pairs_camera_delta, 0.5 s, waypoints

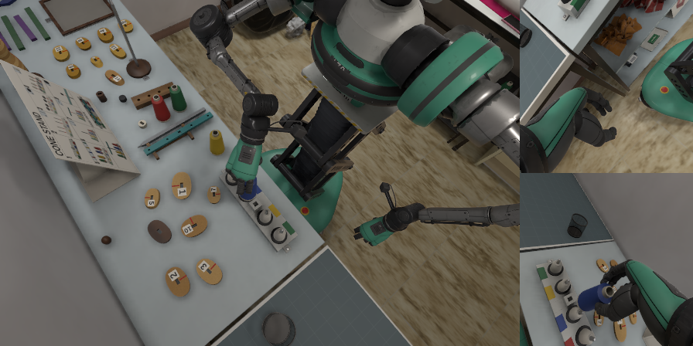R -30 22 777, -7 41 91, -30 86 -41, 33, tips 16 19 125, 24 68 126, 6 67 125, -10 42 56, -22 41 52. L 379 200 1020, 23 26 94, 89 -45 -9, 30, tips 15 -24 124, 24 -69 125, 7 -69 126, -10 -40 66, -22 -39 59. Base. Camera 1698, 7 -41 -91

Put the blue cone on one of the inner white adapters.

R: position x=-4 y=-27 z=+13 rotation rx=+0.3 ry=+1.5 rz=+2.8 grip=-14 thumb thumb_x=+1 thumb_y=+19 thumb_z=-4 index index_x=-1 index_y=-9 index_z=-2 middle middle_x=+0 middle_y=-9 middle_z=-4 ring ring_x=+0 ring_y=+0 ring_z=+0 little little_x=+0 little_y=+0 little_z=+0 | L: position x=+0 y=+0 z=+0 grip=+1 thumb thumb_x=+0 thumb_y=+0 thumb_z=+0 index index_x=+0 index_y=+0 index_z=+0 middle middle_x=+0 middle_y=+0 middle_z=+0 ring ring_x=+0 ring_y=+0 ring_z=+0 little little_x=+0 little_y=+0 little_z=+0 | base forward=+0 left=+0 turn_left=+0.0
